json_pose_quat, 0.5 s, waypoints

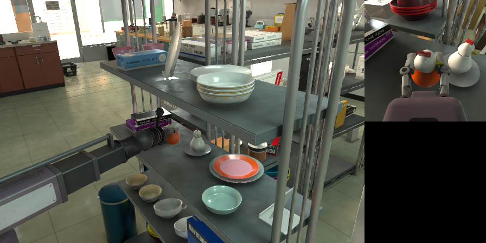R 440 750 107, 30 94 -16, 95 -31 0, 31. Camera 732 -303 599, -21 90 -39, 98 21 -4
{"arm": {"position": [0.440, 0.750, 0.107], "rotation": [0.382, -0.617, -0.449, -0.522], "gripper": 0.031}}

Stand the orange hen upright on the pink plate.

{"arm": {"position": [0.614, 0.655, 0.106], "rotation": [0.314, -0.666, -0.371, -0.566], "gripper": 0.000}}
